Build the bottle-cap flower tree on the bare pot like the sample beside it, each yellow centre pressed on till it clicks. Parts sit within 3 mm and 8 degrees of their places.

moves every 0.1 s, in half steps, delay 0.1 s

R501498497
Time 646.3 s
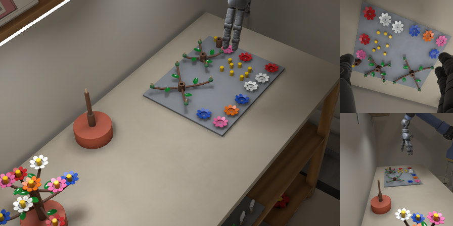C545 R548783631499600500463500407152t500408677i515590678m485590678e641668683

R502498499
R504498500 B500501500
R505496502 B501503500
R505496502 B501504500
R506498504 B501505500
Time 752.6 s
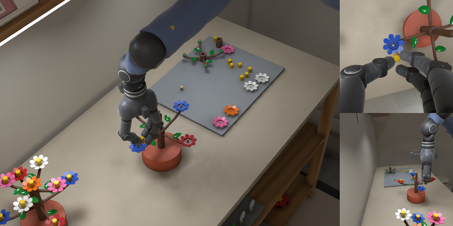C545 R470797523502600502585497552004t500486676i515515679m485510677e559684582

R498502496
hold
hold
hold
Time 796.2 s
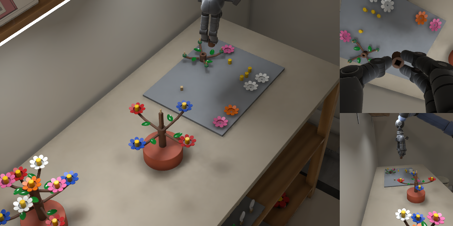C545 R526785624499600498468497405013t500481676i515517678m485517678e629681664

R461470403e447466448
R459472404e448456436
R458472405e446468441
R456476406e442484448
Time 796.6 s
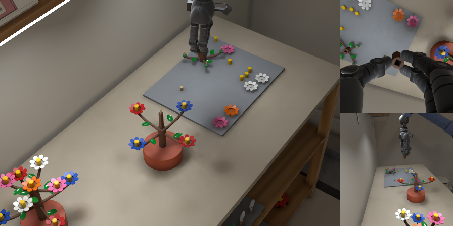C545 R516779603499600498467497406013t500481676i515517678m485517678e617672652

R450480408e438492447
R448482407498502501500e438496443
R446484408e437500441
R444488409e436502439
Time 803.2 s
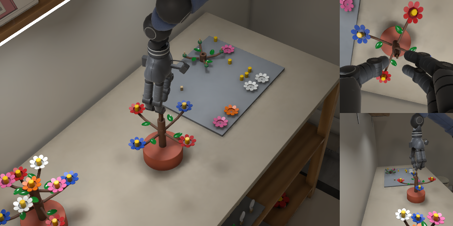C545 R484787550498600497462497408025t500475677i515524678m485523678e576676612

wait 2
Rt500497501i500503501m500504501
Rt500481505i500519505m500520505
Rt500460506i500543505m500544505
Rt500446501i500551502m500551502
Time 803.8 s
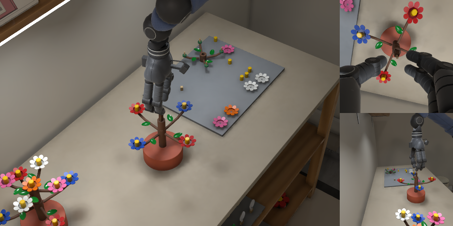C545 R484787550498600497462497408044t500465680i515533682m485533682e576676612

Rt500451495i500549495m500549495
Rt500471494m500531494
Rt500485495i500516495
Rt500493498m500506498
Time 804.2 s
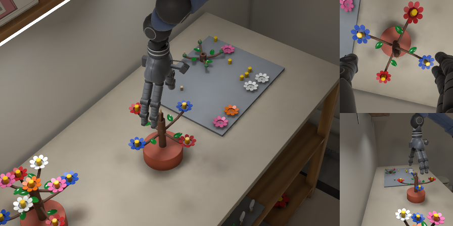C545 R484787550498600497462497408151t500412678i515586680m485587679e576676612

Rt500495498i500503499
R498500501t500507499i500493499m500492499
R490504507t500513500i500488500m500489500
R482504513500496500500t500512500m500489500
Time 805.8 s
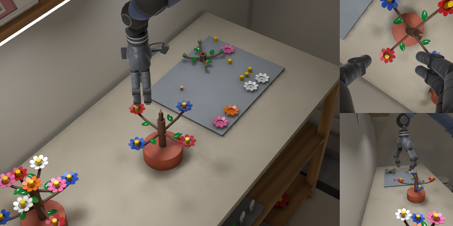C545 R470786562500600496507496400080t500442677i515543674m485547677e573674604

R491508504503482501500t500509499i500498495m500495493
R489512505500480500500t500511492m500498495
R490518507500478500500t500509491i500500499m500500499
R492522506500476500500t500502501i500497499m500497498
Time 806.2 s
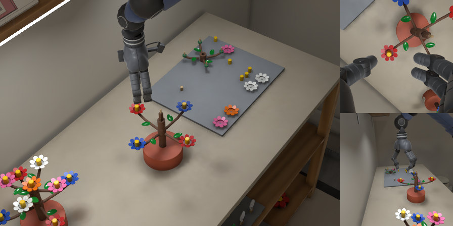C545 R468789564501600497522497403062t500455673i515539668m485539668e572675602

R493524503500472500500t500499500i500500499m500500499
R494532505500476500500t500503496i500499500m500500499e482532504
R494542505501486502500t500505496i500499500m500499500e478546515
R494544505501494502500t500502495i500501500m500501500
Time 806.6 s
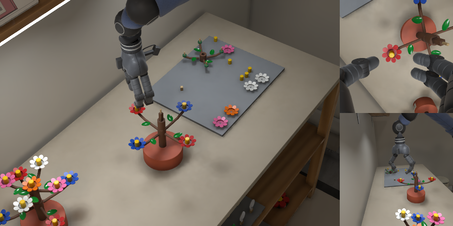C545 R466796566501600497539497408057t500458670i515538667m485539667e569678601

R496532502t500501497
R501516497t500500497
R503504496500500500500
R501498497
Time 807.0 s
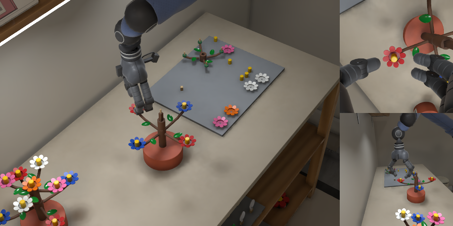C545 R465802566501600497541497409056t500460666i515539667m485539667e567684603

hold
hold
R501504497500504500500
R501512497500508500500
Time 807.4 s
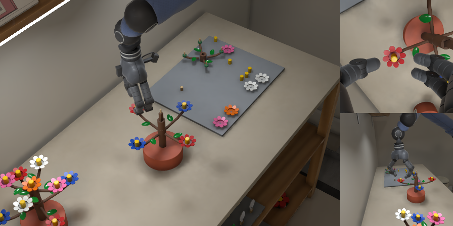C545 R465803566501600497541497409056t500460666i515539667m485539667e567684603

R502516499500514500500
R502518499500514500500
R501516497500510500500
R501510497
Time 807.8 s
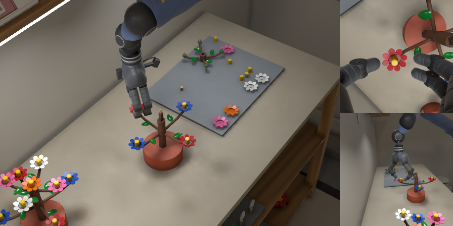C545 R465807567501600497532497405056t500460666i515539667m485539667e566687605

R501508497
R501508497
R501508497
R501508497
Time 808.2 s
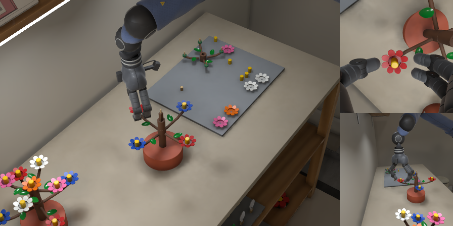C545 R465809566501600497531497405056t500460666i515539667m485539667e565689606

hold
hold
Rt500502497i500496494m500496494
Rt500512493i500488493m500488493
Ri500488494m500488494
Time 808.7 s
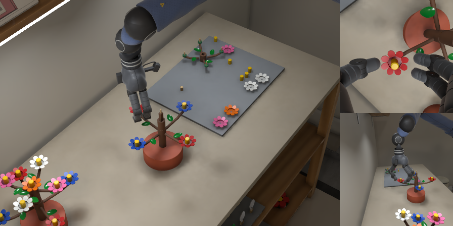C545 R465810566501600497531497405055t500460665i515538666m485538666e564690606

Ri500489498m500489498
Rm500495500
Rt500502500i500495500m500499500
Rt500504500i500495500
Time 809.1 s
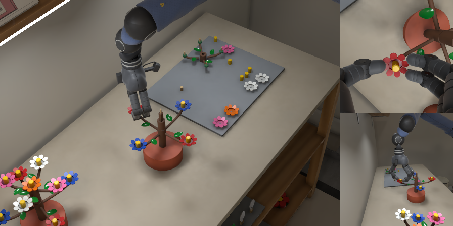C545 R465810566501600497531497405033t500470659i515525660m485527661e564690606

Rt500508499m500500499
Rt500504498i500500499m500497499
Rt500503498i500501499
R503498496
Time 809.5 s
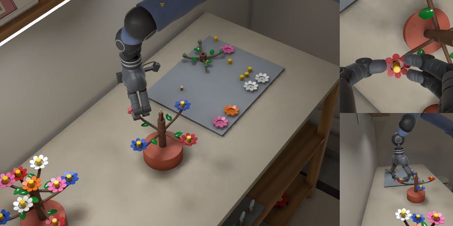C545 R465810567501600497531497405030t500472660i515521660m485529661e565690606

R503498496501494502500
R502498499501488502500
R502498499500486500500
R501496497500488500500
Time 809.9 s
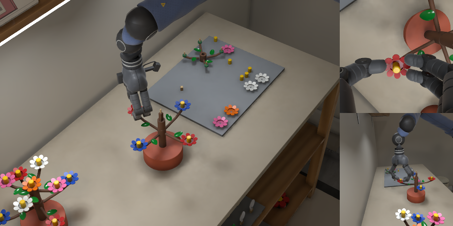C545 R465810567500600497536497407031t500472659i515522659m485529661e565689606

R501496497502492499500
hold
R501498497500500500500t500500501i500504502m500500501
R501498497t500493504i500511505m500506504
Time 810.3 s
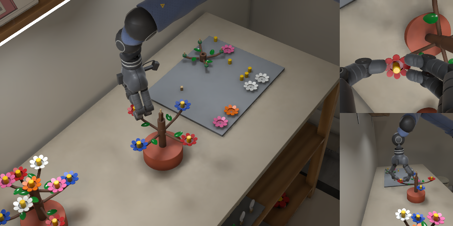C545 R465810567501600497541497409031t500472659i515522659m485529661e565689605

Rt500489505i500513505m500509505
Rt500489504i500514505m500510505
Rt500494502i500509504m500512505
Rm500505502
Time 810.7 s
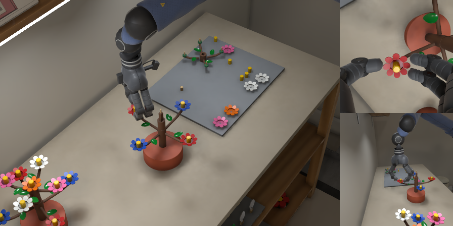C545 R465810567501600497541497409049t500463664i515534664m485535665e565689605

Ri500502501
Rm500499500
hold
Rt500499501
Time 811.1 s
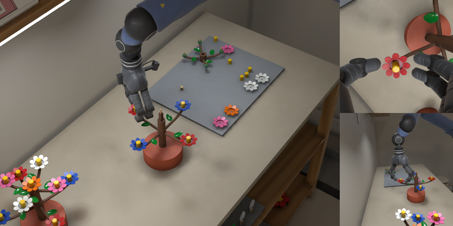C545 R465810567501600497541497409056t500461665i515539667m485540667e565689605

hold
hold
R491496491500498500500
R482498486500496500500
R478500482500492500500
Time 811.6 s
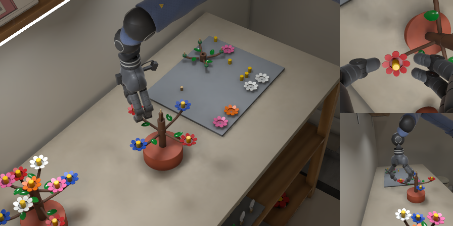C545 R463810566501600497542497409057t500460666i515539667m485539667e564689604

R480498481501490502500
R485498478501488502500
R490498478500488500500
R492498479500488500500e484518481
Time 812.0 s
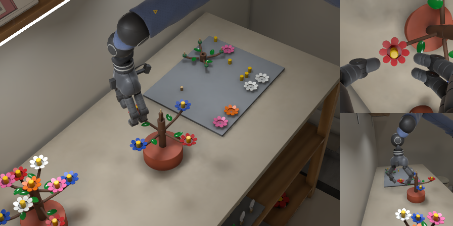C545 R459811562501600497549497413057t500460666i515539667m485539667e561690598

R498498481500488500500e487520491
R501500484500490500500e491514491
R505498487501490502500e493506490
R509496487501490502500
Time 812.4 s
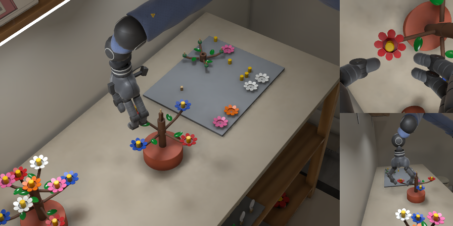C545 R459811558502600497556496418057t500460666i515539667m485539667e559692596

R513496490500494500500
R514498493
R511498495
R507498497
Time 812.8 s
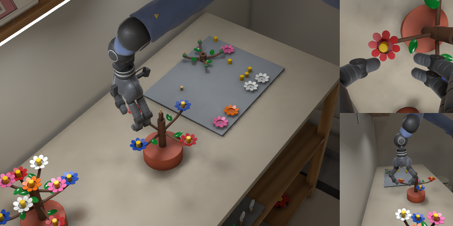C545 R461811557502600497560497420057t500460666i515539667m485539667e560691596

R507498497
R507496497
R507496497
R508498494
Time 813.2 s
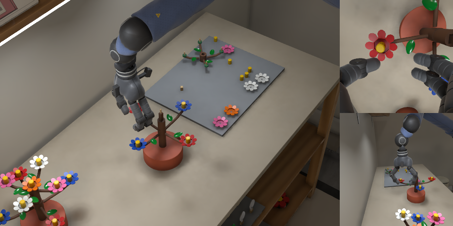C545 R462811557502600497560497420057t500460666i515539667m485539667e561690597

R506498495
R505498497
hold
R501498497
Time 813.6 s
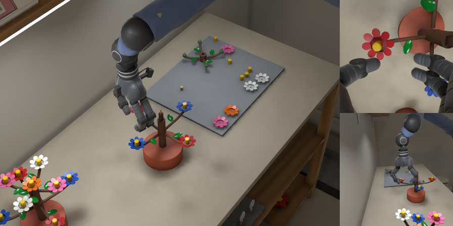C545 R463811556502600497560497420057t500460666i515539667m485539667e561690598

hold
hold
R496494495
R492490493
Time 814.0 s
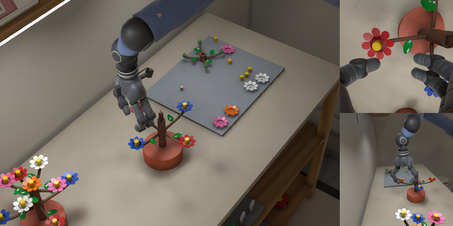C545 R463811556502600497560497420057t500460666i515539667m485539667e561690598

R492484493
R492476493
R493462494
R496452495
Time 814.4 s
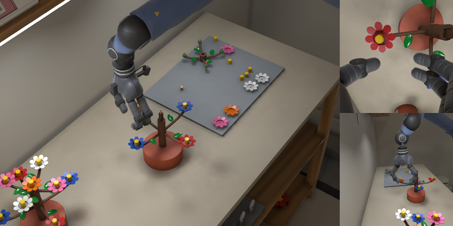C545 R461807555502600497559497420057t500460666i515539667m485539667e561689596

R500456496
R503468496
R502484499
R501494497
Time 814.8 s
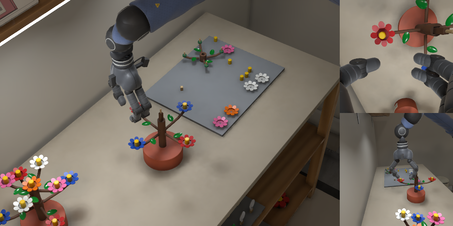C545 R460799555502600497559497420057t500460666i515539667m485539667e562685594

hold
hold
hold
Rt500493505i500506505m500506505
Rt500476512i500523512m500522511
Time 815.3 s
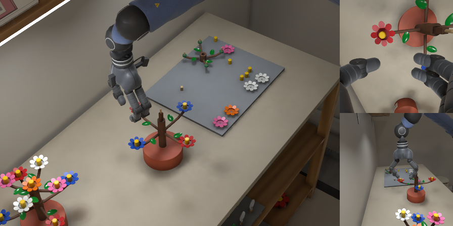C545 R460799555502600497560497420057t500460666i515539667m485540667e562685593

Rt500463512i500540512m500540512
Rt500460507i500538507m500539507
Rt500474501
Ri500512499m500513498
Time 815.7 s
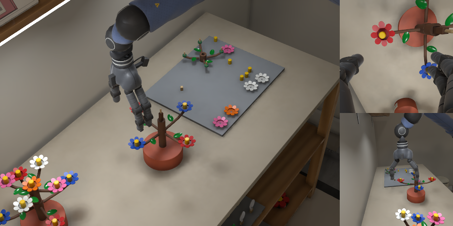C545 R460799555502600497560497420128t500424679i515576680m485576680e562685594

Rt500492498i500508499m500507499
Rm500505499
hold
R502494499t500505500i500495500m500495500
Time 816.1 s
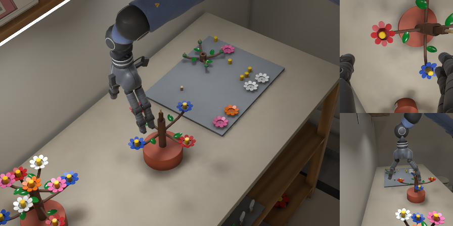C545 R460799555502600497560497420152t500408677i515591678m485591678e562685594

R504482498t500513500i500488500m500488500
R506468499
R520450504t500510499i500490499m500490499
R535436514500498500500t500507499i500490499m500490499e529458515
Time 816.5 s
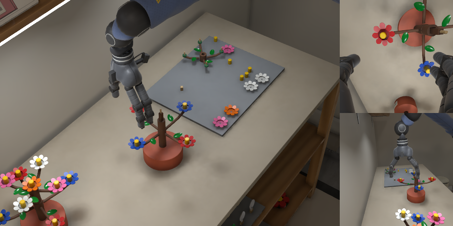C545 R461794555502600497560497420136t500420677i515579679m485579679e563683594

R555438532500496500500t500506500i500489500m500489500
R566448546502496499500t500506500i500488500m500488500
R570466560502494499500t500507500i500488500m500488500
R571482566500494500500t500507500i500488500m500488500
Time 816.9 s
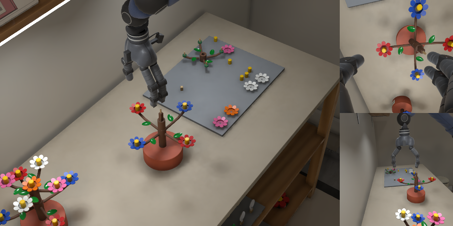C545 R474782563501600498562498421115t500428677i515566678m485566678e574672603

R570496573499494498500t500508500i500488500m500488500e554484572
R566504575501494497500t500508500i500488500m500488500e549490563
R562510575501492497500t500509500i500488500m500488500e548498564
R559518578500492500500t500509500i500488500m500488500e548504564
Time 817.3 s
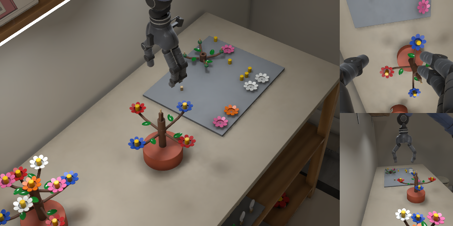C545 R489782580501600498566498425092t500437677i515552678m485552678e587667619

R553520581500494500500t500509500i500488500m500488500e544514566
R552522582502494499500t500509500i500488500m500488500e538536577
R548528584502494499500t500510500i500488500m500488500
R544530583500494500500t500511500i500488500m500488500
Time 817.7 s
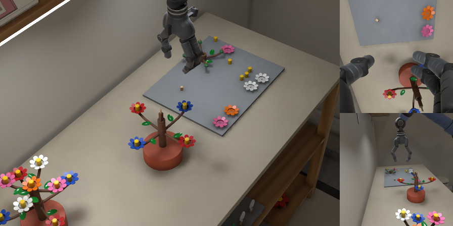C545 R501788599501600498570498428068t500448677i515538678m485538678e599670636

R540530581500494500500t500512500i500488500m500488500
R541532582502492499500t500512500i500490500m500490500
R537534584502492499500t500512500i500495500m500495500e533546557
R533536584502494499500t500512500i500496500m500496500e532552558
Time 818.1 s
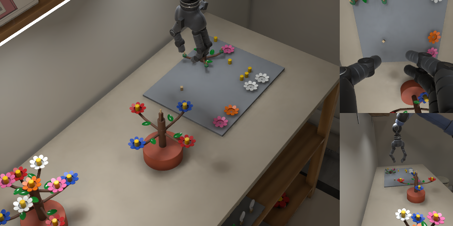C545 R510796618501600498574498432041t500461677i515525678m485525678e609676649

R530540588502494499500t500513500i500498500m500498500e530540545
R527538587500494500500t500502499i500497499m500497499e530528537
R527540585500494500500t500501499i500497499m500497499e529536537
R522540585503494501500t500502500i500499500m500499500e526556545
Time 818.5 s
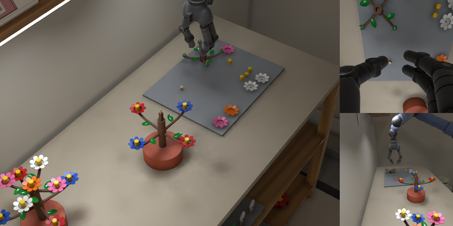C545 R516805638501600498577497436027t500472676i515522678m485522678e617684660

R518544586503494501500t500505500i500498500m500499500e520558542
R516544585i500499500m500499500e516544530
R511542575t500502500i500501500m500501500e509534520
R508538560e503532516
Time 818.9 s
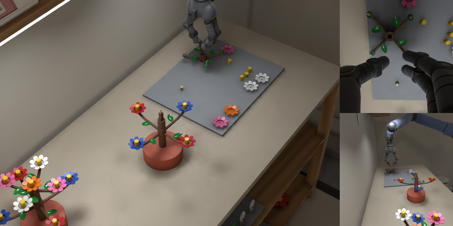C545 R520816657501600498579498439022t500476676i515520678m485521678e623694668

R505528539e502540519
R506520522e502544519
R504510509e501530513
hold
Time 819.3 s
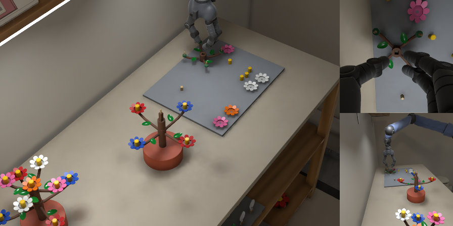C545 R521822665502600499579498439023t500476676i515522678m485522678e624702672

hold
hold
R503512496
R503528496
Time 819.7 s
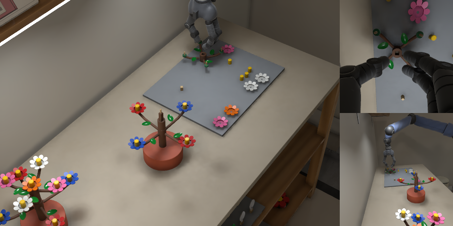C545 R521822665501600499579498439023t500476676i515522678m485522678e624702672

R501544497
R499548498
R501538497
R503522496
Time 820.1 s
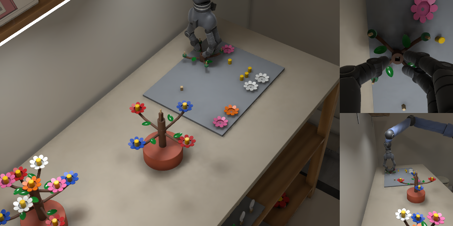C545 R521833665502600499579498438023t500476676i515522678m485522678e623707673

R503512496
R501506497e495522504
R499502498
hold
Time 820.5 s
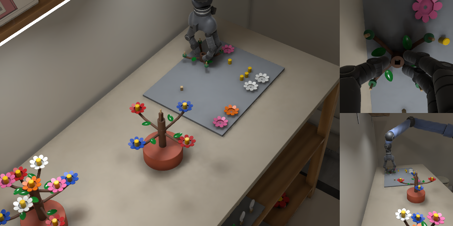C545 R521836665501600499579498439023t500476676i515522678m485522678e622711674

hold
Rt500504500i500496500m500496500
hold
Rt500505500i500496500
